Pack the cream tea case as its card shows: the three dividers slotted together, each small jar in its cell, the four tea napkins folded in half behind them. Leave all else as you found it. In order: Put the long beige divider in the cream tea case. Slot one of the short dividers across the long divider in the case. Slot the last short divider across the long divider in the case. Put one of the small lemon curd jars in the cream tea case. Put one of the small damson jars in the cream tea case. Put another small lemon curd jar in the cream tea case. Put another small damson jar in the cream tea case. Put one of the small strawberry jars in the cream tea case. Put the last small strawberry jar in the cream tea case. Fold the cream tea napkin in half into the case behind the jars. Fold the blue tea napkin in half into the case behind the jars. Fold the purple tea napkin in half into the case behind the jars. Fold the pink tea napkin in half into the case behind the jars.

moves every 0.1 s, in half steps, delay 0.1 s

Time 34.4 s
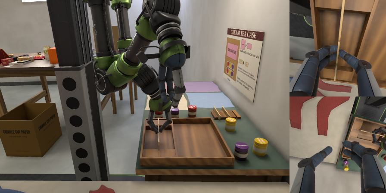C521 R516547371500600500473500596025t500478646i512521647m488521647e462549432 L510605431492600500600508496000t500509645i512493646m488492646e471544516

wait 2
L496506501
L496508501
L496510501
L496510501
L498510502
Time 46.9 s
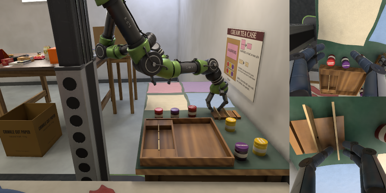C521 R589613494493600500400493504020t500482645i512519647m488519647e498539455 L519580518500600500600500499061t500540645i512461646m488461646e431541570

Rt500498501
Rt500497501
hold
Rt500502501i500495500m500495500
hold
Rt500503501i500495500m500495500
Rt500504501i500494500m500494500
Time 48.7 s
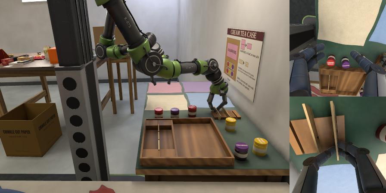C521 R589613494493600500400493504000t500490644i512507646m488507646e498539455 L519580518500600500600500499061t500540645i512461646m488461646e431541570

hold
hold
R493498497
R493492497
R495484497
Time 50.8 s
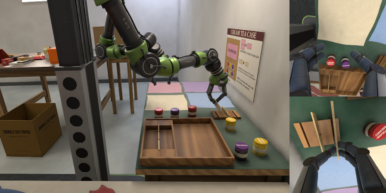C521 R586600493492600501401492508000t500490644i512507646m488507646e494541453 L519580518500600500600500499061t500540645i512461646m488461646e431541570

R452478459500526498500
R440476449500532500500
R431476443500538500500
R426480440500544500500
R424486438498546500500
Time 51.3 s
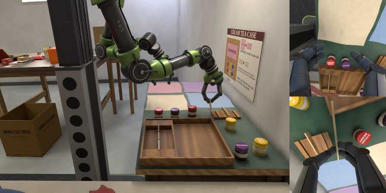C521 R575596483493600503405493530000t500490644i512507646m488507646e483546448 L519580518500600500600500499061t500540645i512461646m488461646e431541570

R423492437498546500500
R421498437498546502500
R422502439500546500500
R422502439500546500500
R422504439500546500500
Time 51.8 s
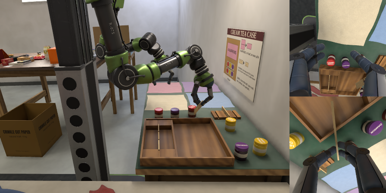C521 R562595472494600504417493555000t500490644i512507646m488507646e472548442 L519580518500600500600500499061t500540645i512461646m488461646e431541570

R422504439498546502500
R422504441498546502500
R422502441498546502500
R422502441500546500500 L498502498
R422504439500546500500
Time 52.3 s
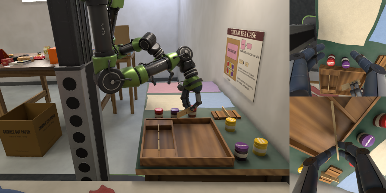C521 R547595461495600506439492579000t500490644i512507646m488507646e459550435 L519580518500600500600500499061t500540645i512461646m488461646e431541570

R422504439500546500500
R422504441498546500500
R424504440498546502500
R429504445498544502500
R436506450500540500500
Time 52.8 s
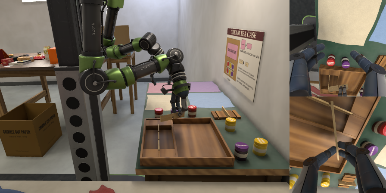C521 R531595447498600507469492595000t500490644i512507646m488507646e444548429 L519580518500600500600500499061t500540645i512461646m488461646e431541569

R447508460500534500500
R455512469500528500500
R462514477498522500500
R470518482498520500500
R474522485498518500500
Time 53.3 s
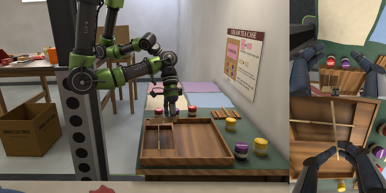C521 R522597441499600507487493599000t500490644i512507646m488507646e437547428 L519580518500600500600500499061t500540645i512461646m488461646e431541569

R477526488500518500500
R478528490500516500500
R478530492500516500500
R480528494500514500500
R485524495500512498500
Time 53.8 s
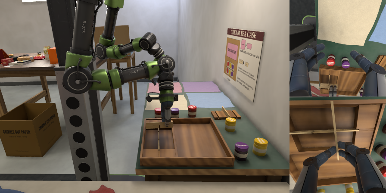C521 R518603439500600507500493600000t500490644i512507646m488507646e433545427 L519580518500600500600500499061t500540645i512461646m488461646e431541569

R489516496500508498500
hold
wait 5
R498502502
Rt500507498
hold
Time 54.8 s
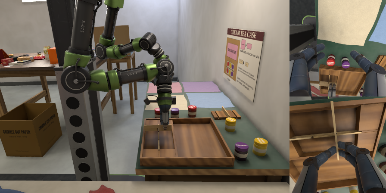C521 R517604438501600507504493600000t500490644i512507646m488507646e432545427 L519580518500600500600500499061t500540645i512461646m488461646e431541569

hold
hold
R498504502
R500506502
hold
hold
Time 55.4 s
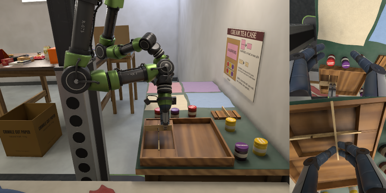C521 R517605439501600507504493600000t500490645i512507646m488507646e432545427 L519580518500600500600500499061t500540645i512461646m488461646e431541569

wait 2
R498504500
R498506500
R498510500
R498512500
R498512500
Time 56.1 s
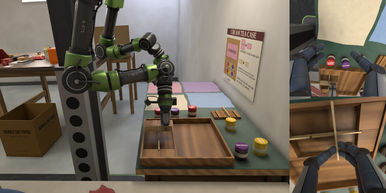C521 R518606439501600507504493600000t500490645i512507646m488507646e433545427 L519580518500600500600500499061t500540645i512461646m488461646e431541569

R498512500
R498512500
R498512500
hold
hold
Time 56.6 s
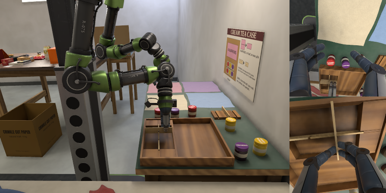C521 R518608439501600507504493600000t500490645i512507646m488507646e433545427 L519580518500600500600500499061t500540645i512461646m488461646e431541569

hold
hold
R496506501
R496510501
R496512501
R498514500
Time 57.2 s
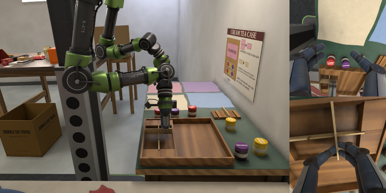C521 R518609439501600507504493600000t500490645i512507646m488507646e433545427 L519580518500600500600500499061t500540645i512461646m488461646e431541569

R498514500
R498514500
R498514500
R498512500
R498514500
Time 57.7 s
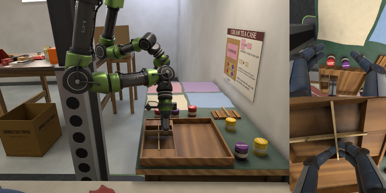C521 R518611439501600507504493600000t500490645i512507646m488507646e433546427 L519580518500600500600500499061t500540645i512461646m488461646e431541569

R496512501
R496510501
hold
hold
Rt500506498i500494498m500494498
Rt500502499i500498499m500498499
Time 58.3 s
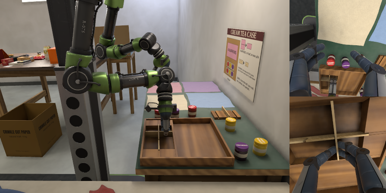C521 R518613439501600507504493600000t500490645i512507646m488507646e433546427 L519580518500600500600500499061t500540645i512461646m488461646e431541569

Rt500499500i500501500m500501500
Rt500498500i500502500m500502500
Rt500497500i500503500m500503500
Rt500496500i500504500m500504500
Rt500491500i500510500m500510500
Rt500494500
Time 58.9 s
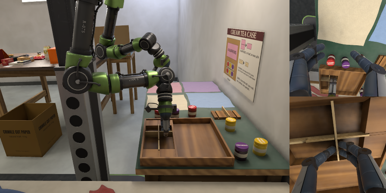C521 R518613439501600507504493600010t500484645i512512646m488512646e433546427 L519580518500600500600500499061t500540645i512461646m488461646e431541569

hold
hold
Rt500499500
Rt500499501
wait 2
R498492500
R498482500
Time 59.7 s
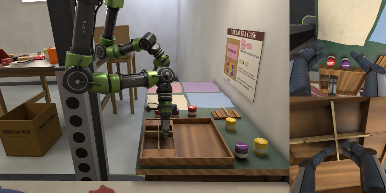C521 R518613439501600507504493600022t500480646i512519646m488519646e433546427 L519580518500600500600500499061t500540645i512461646m488461646e431541569

R498464500
R500452502
R510444508500494500500
R522446518500486500500
R541460530500476500500
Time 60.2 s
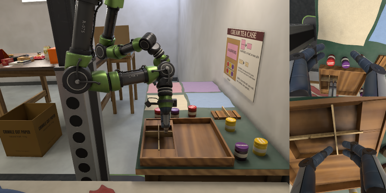C521 R518606439501600507503493600022t500480646i512519646m488519646e433546427 L519580518500600500600500499061t500540645i512461646m488461646e431541569

R558476541500468500500
R570490549500462502500
R577496553500456500500
R579498555500454500500
R579500557500454500500
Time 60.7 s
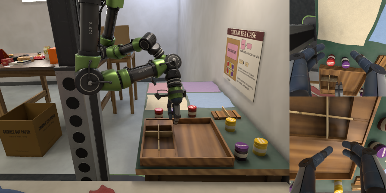C521 R530601447499600507482493598022t500480646i512519646m488519646e444548429 L520580518500600500600500499061t500540645i512461646m488461646e431541569

R579500557500454500500
R581500556500454500500
R581500556500454498500
R581500556500454498500
R581500556502454498500
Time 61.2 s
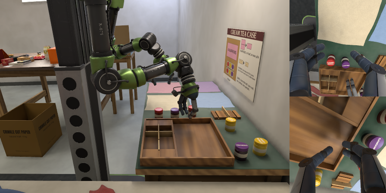C521 R546601458496600506452493587022t500480646i512519646m488519646e458550435 L519580518500600500600500499061t500540645i512461646m488461646e431541570

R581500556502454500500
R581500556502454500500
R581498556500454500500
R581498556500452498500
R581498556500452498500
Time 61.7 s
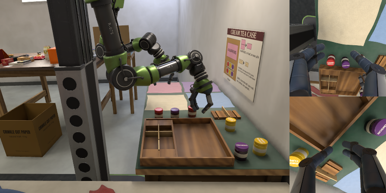C521 R563601469494600505427492568022t500480646i512519646m488519646e473548442 L519580518500600500600500499061t500540645i512461646m488461646e431541570

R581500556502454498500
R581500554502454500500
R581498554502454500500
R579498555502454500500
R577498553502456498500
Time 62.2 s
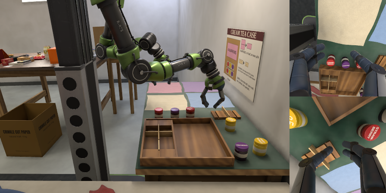C521 R580600481493600503409492541022t500480646i512519646m488519646e487544449 L519580518500600500600500499061t500540645i512461646m488461646e431541570

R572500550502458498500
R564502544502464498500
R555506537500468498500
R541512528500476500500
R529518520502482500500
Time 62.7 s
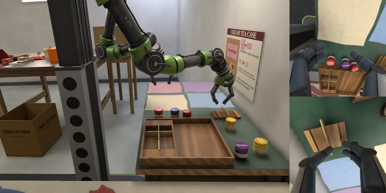C521 R595601491492600500401492512022t500480646i512519646m488519646e502536456 L520580518500600500600500499061t500540645i512461646m488461646e431541570

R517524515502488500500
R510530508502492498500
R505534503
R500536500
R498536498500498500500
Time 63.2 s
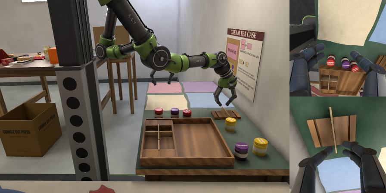C521 R599606494492600500400492505022t500480646i512519646m488519646e506534458 L519580518500600500600500499061t500540645i512461646m488461646e431541570

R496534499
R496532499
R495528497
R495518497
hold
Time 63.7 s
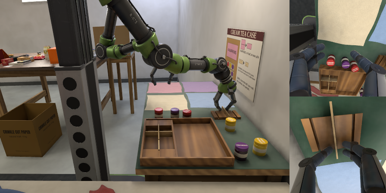C521 R599613494492600500400492504022t500480646i512519646m488519646e508533459 L520580518500600500600500499061t500540645i512461646m488461646e431541570

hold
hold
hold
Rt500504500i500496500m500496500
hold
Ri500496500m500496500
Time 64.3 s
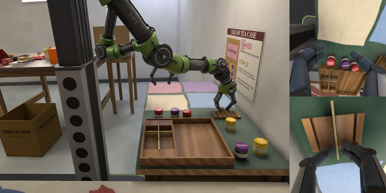C521 R600613494493600500400493504018t500482645i512517646m488517646e508532459 L519580518500600500600500499061t500540645i512461646m488461646e431541570

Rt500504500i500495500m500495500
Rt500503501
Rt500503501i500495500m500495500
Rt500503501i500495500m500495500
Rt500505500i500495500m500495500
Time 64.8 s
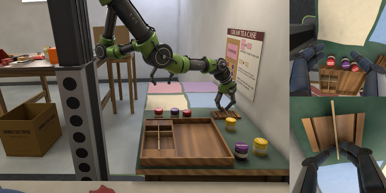C521 R600613494493600500400493504007t500486645i512511646m488511647e508532459 L519580518500600500600500499061t500540645i512461646m488461646e431541570

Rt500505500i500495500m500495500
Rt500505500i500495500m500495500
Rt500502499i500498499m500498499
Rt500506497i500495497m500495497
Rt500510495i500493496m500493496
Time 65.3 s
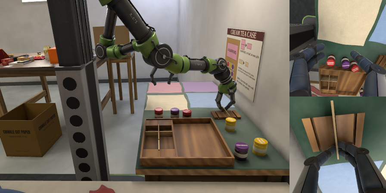C521 R600613494493600500400493504001t500489646i512507647m488507647e508532459 L519580518500600500600500499061t500540645i512461646m488461646e431541570

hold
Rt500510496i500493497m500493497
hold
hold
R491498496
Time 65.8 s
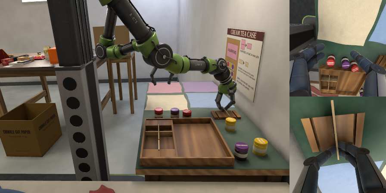C521 R600613494493600500400493504000t500490645i512507646m488507646e508532459 L519580518500600500600500499061t500540645i512461646m488461646e431541570

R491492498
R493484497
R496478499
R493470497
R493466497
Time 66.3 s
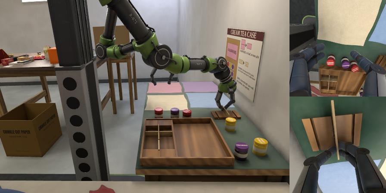C521 R599610494492600500400492504000t500490645i512507646m488507646e507533458 L520580518500600500600500499061t500540645i512461646m488461646e431541570

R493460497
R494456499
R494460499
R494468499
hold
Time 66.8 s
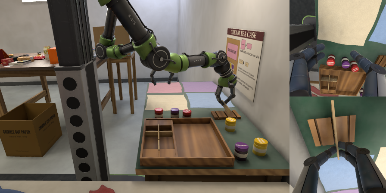C521 R599603494492600500400492504000t500491645i512507646m488507646e505534457 L519580518500600500600500499061t500540645i512461646m488461646e431541570

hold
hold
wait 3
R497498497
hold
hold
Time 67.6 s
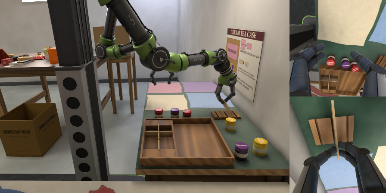C521 R598601494492600500400492504000t500491645i512507646m488507646e505535457 L520580518500600500600500499061t500540645i512461646m488461646e431541570

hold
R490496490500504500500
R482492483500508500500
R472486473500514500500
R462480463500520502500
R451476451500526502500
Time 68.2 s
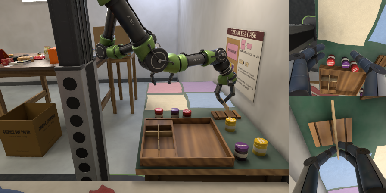C521 R597600492492600500401492508000t500491645i512507646m488507646e503536456 L520580518500600500600500499061t500540645i512461646m488461646e431541570

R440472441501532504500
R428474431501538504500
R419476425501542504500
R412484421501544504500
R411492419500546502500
